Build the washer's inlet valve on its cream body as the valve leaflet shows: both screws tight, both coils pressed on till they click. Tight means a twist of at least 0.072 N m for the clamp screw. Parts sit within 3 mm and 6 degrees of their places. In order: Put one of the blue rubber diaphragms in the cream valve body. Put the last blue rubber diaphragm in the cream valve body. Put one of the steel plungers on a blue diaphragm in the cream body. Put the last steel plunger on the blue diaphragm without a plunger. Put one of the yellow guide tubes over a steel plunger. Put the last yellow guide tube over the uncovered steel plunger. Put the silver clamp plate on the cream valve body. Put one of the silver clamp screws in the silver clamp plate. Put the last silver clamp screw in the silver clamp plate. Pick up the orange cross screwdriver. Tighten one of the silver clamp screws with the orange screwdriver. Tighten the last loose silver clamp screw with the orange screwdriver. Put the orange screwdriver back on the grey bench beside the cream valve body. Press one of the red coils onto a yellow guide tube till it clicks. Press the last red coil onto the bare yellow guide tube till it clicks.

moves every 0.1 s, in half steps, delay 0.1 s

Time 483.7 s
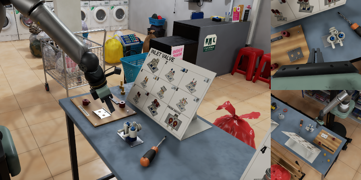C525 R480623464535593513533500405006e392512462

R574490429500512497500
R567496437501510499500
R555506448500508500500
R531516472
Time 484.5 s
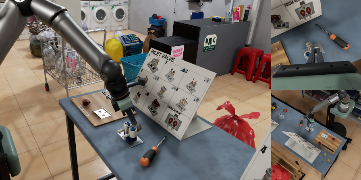C525 R499625446537592509524500403006e406519461

hold
hold
R499504501
R497510500
R499512499
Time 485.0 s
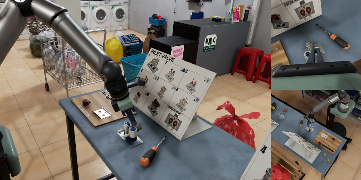C525 R499626447537592509524500403006e406519461

R500512500
R500508500
R500506500
hold
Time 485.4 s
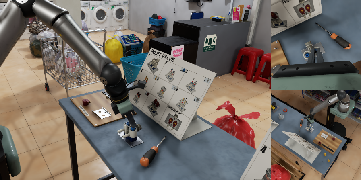C525 R499628447537592509524500403006e407519461

hold
hold
R500502500500500500514
R500502500500500500505
hold
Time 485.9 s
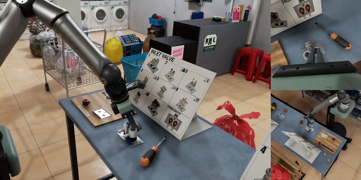C525 R499628446537592509524500403018e407519461

hold
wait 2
R500486500
R499472501
R495460510
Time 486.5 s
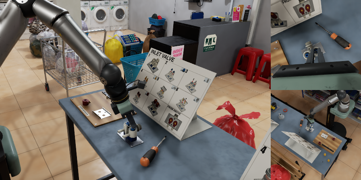C525 R499626447537592509524500403011e406518461

R490458525500498500500
R481474554500494500500
R471496579500490500500
R465508593501488499500
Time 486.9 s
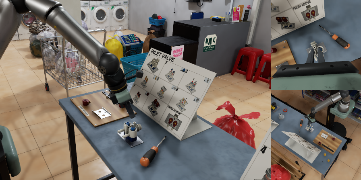C525 R495620455537592511527500404011e398516464

R462512595501488499517
R462512598500490500500
R463514597500490500500
R463512597501488499500
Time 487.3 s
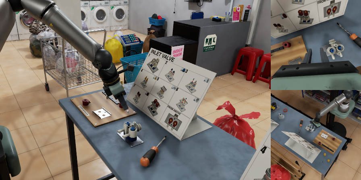C525 R487622477537592514535500406028e390516470

R463512597501488499500
R463512597501488499500
R462512598501488499500
R462512598501490499500
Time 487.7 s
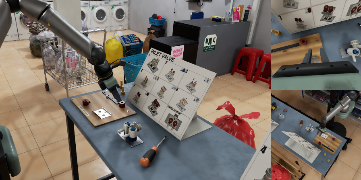C525 R478625499536591518544501410028e384519478

R462514598500490497500
R463512597500488497500
R465512593501488499500e480518529
R468516585501490499500
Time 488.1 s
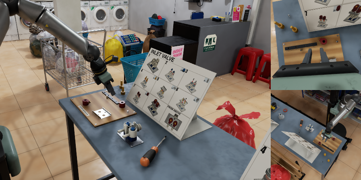C525 R470627518536591521550500413028e378523484

R475522568501492499500
R485528540
R497526511
R500516500
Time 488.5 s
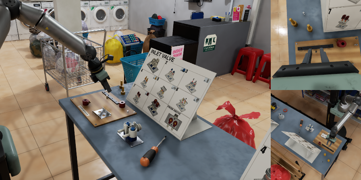C525 R465633533535591523555500416028e376528490

hold
hold
hold
hold
R496506498
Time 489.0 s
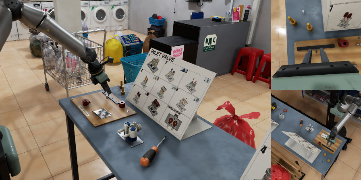C525 R465634532535590524555501416028e377528490

R493514495
R496522496
R499526499500498500491
R500522500
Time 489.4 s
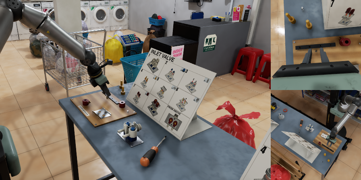C525 R464639532535590524555501417026e378529490

R500514500
hold
hold
R500500500500500500488
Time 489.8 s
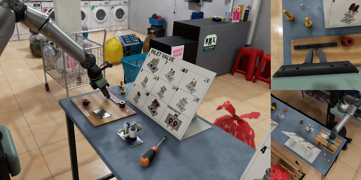C525 R464640532535591524556501417019e379529491

hold
R500500500500500500497
hold
hold
R500486500500500500507
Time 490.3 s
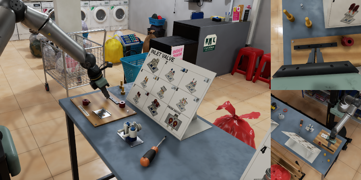C525 R464641532535591524556501417005e379529491

R501470499
R503456489500502500500
R510452472
R522462443500504500500
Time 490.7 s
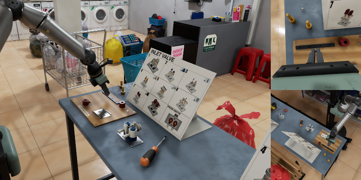C525 R464635531535590524555500417006e377527489

R532476418500506500500
R537484406500506500500
R536486402499506501500
R537488400499506501500
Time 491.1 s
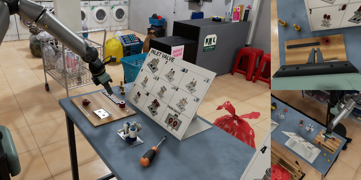C525 R472628512536590522552501414006e382519478

R537488400500506500500
R537486400500508500500
R536486402500508500500e530482452
R536488402500506500500
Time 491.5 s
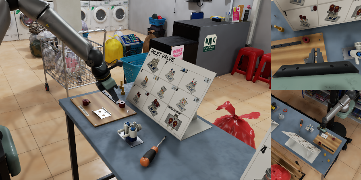C525 R479625492537590521548501412006e388515471

R537486400500506500500
R537486400499506501500
R536488402499506501500
R532496413499506499500
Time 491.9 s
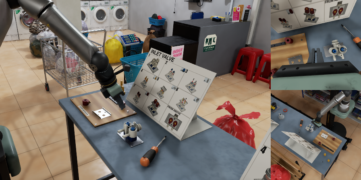C525 R488622467538591518543501410006e396512459

R528504429500506497500
R515516460500504500500
R505524488
R500516500
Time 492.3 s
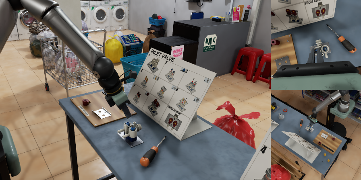C525 R493624455539591517540500408006e402514456

hold
hold
hold
hold
R500502500
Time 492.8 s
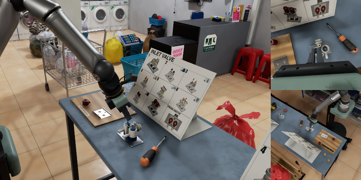C525 R493625455539591517540500408006e402514456

R500506500
R500508500
R500510500
R500510500
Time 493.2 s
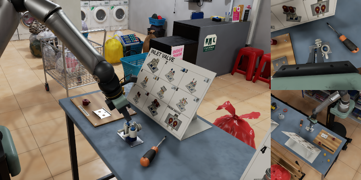C525 R493627455539591517540500408006e403515457

R500508500
R500506500
R500504500
hold
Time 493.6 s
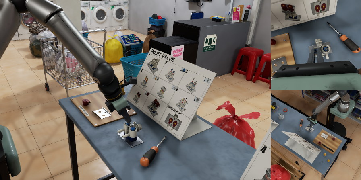C525 R493628455539591517540500408006e404515457

hold
R500502500500500500514
R500502500500500500505
hold
hold
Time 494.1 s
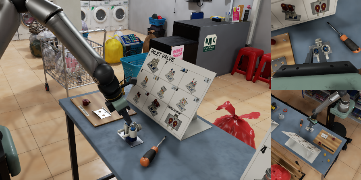C525 R493628455539591517540500408011e404515456

hold
hold
R500488500
R499474501
R499460508
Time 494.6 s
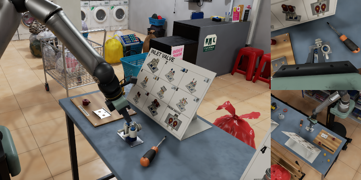C525 R493626455539591517540500408011e402514456

R499456523500498500500
R496472549500496500500
R494492575500496500500
R494502593500496500500
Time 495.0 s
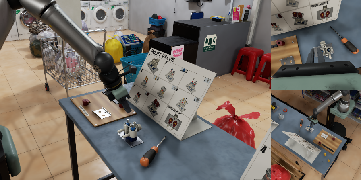C525 R492619465538591518542500409011e397513460

R491506599501496499531
R491508599501494499500
R491508599501494499500
R493508600501494499500
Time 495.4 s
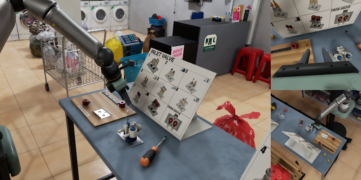C525 R490621487538590520545501411042e393517470

R493508600
R493508600499496499500
R491508599500494497500
R493508597501494499500e492528536
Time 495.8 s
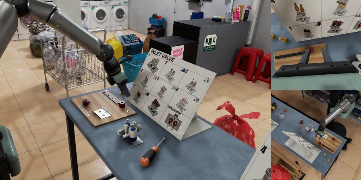C525 R488623510538590522549500413042e389524481

R494508599501494499500
R493508600501494499500
R490508600501494499500
R493508597501496499500
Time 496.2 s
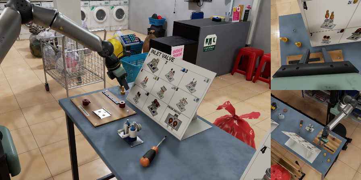C525 R486624532538589524553500415042e388532491

R491510596501496499500
R494514583501494499500
R496520565
R498524537
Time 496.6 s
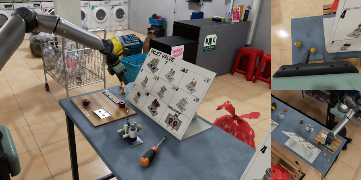C525 R485628550538589525555501417042e387542498

R498524513
R501514499
hold
R500500500
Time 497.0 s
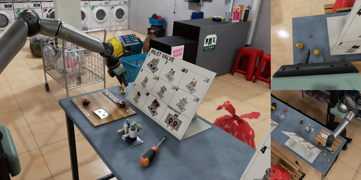C525 R485631552538589526555501417042e388544500

hold
hold
R496506498
R493514495
R496522498
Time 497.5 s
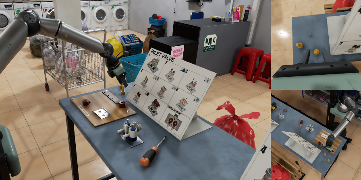C525 R484633552538589526555501417042e388544500

R499528501
R500528500
R501524499499500499481
R500518500
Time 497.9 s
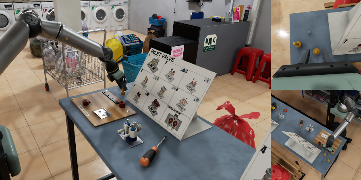C525 R484638551538589525555500417036e389547501

R499512501
hold
hold
R500500500500500500477
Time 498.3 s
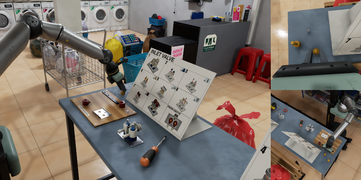C525 R484640552538589525555500417023e389548501

hold
hold
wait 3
R500486500
R500470497
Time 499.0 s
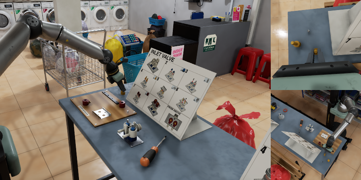C525 R484640552538589525555500417011e389548501

R501456489
R504450472501502501500
R509460441500506503500
R511474413499508501500
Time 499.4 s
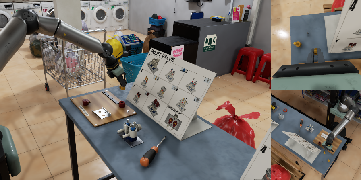C525 R485629544538589525554501416011e387540497

R513482400500510500500
R515484396500510500500
R513486395499510501500
R513484395499510501500
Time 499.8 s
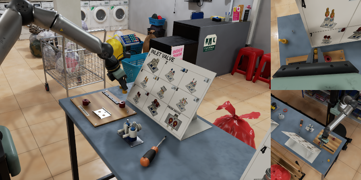C525 R488625521540589522547501412011e388529487

R515484396500510500500
R515486396500510500500
R513486395499510501500
R515484396499510501500
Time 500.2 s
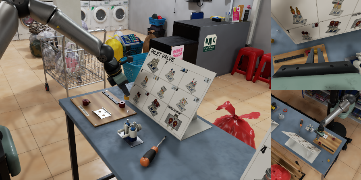C525 R491622498541589519540501408011e391521477

R515484396500510500500
R513486395500510500500
R513486395500510500500
R515484396500512500500
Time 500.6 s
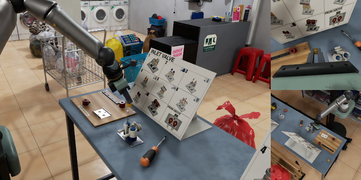C525 R495619474543589516533501406011e395516467

R515484396499512499500
R514486399499510499500e517486456
R512492409500508500500
R510502424500506500500
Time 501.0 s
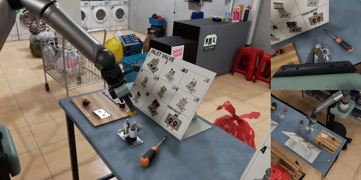C525 R498616452544589512526501403011e398513458

R505516458500504500500
R501524486
R500516500
hold
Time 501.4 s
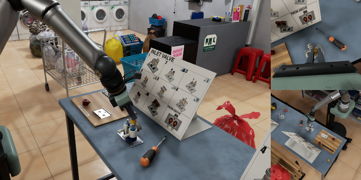C525 R498619447544589512524501403011e401513456

R501500499
hold
R500500500
hold
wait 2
